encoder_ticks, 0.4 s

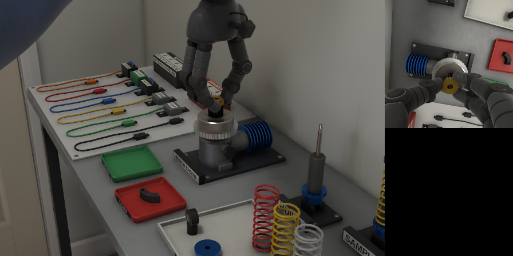R joints 132 -5 -104 99 -64 37 -9, 574 281 140, 1 1 -100, -89 -45 -1, 14, tips 0 -20 177, 15 16 178, -15 17 178. Torso joints 453. Camera 421 -615 529, 11 89 -45, 99 -12 -1
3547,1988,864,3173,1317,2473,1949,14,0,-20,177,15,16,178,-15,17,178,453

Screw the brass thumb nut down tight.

3496,1996,919,3163,1233,2440,2456,0,0,-6,172,15,8,175,-15,9,175,453
